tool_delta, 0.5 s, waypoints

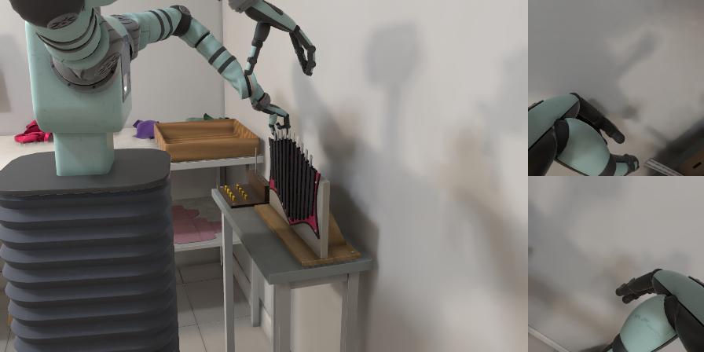R 24 98 929, 0 100 0, 99 0 14, 81, tips 13 -10 103, 18 89 104, 3 90 105. L 53 399 1745, 8 100 3, -92 8 -38, 9, tips 13 -24 105, 13 -54 105, 5 -36 62. Base. Camera 581, 0 29 96, 100 0 0

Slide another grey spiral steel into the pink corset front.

R500499500t500500500 L500504553501500500499t500500500i500501500m500500500 B500500500
